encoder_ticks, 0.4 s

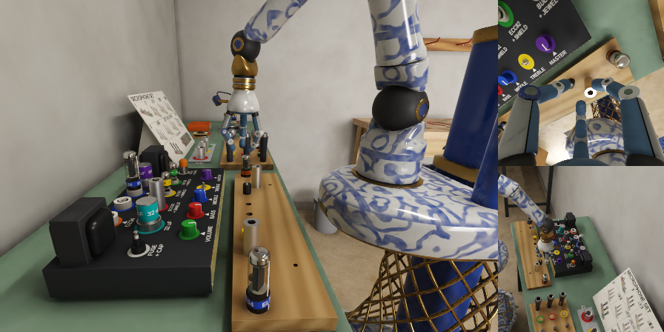R joints -26 16 -49 120 18 48 122, 420 -107 148, 4 0 -100, -91 -42 -3, 37, tips 0 -27 146, 23 13 147, -23 13 146. Torso joints 554. Base. Camera 435 577 318, -5 -95 -32, -100 5 1
1750,2235,1491,3417,2252,2597,3432,37,0,-27,146,23,13,147,-23,13,146,554,0,0,2048

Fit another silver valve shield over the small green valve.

1746,2227,1492,3525,2250,2520,3418,38,0,-27,146,24,13,147,-23,14,146,554,0,0,2048
